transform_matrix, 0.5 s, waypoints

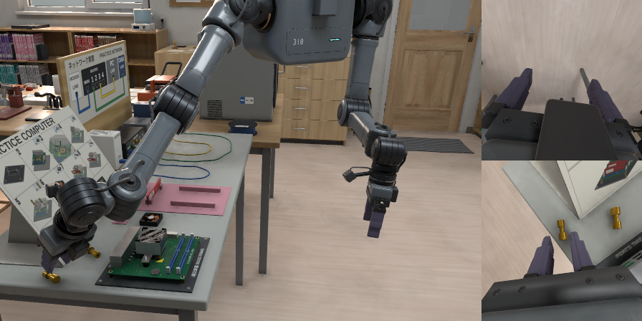R 263 -788 844, -51 -25 -82, -44 90 0, 30. L 389 -17 779, 1 -12 -99, 77 -63 9, 94. Base. Camera 1086 -823 1360, -81 46 -37, 49 87 1
right matrix: -0.736 -0.440 -0.515 0.263 -0.363 0.898 -0.250 -0.788 0.572 0.003 -0.820 0.844; gripper: 0.030
left matrix: 0.640 0.768 0.010 0.389 0.763 -0.634 -0.124 -0.017 -0.089 0.087 -0.992 0.779; gripper: 0.094
base: 0.000 0.000 0.000

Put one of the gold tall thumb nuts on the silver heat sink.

right matrix: -0.732 -0.449 -0.513 0.246 -0.370 0.894 -0.254 -0.796 0.572 0.003 -0.820 0.799
left matrix: 0.640 0.768 0.010 0.390 0.763 -0.634 -0.124 -0.017 -0.089 0.087 -0.992 0.779
